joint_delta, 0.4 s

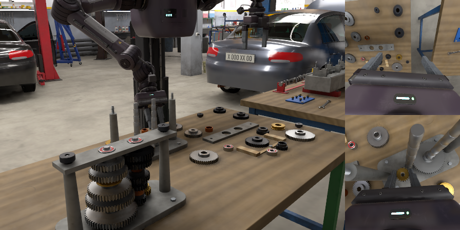R joints 62 72 -108 114 -16 -44 -66, 457 -312 79, 56 -10 -82, -18 -98 0, 34. L joints 130 46 -124 118 -75 22 157, 427 207 328, 0 0 -100, 0 100 0, 110. Torso joints 819. Base. Camera 1383 -868 439, -79 54 -29, 56 83 -1

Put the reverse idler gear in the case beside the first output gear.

R494493496493512499495466
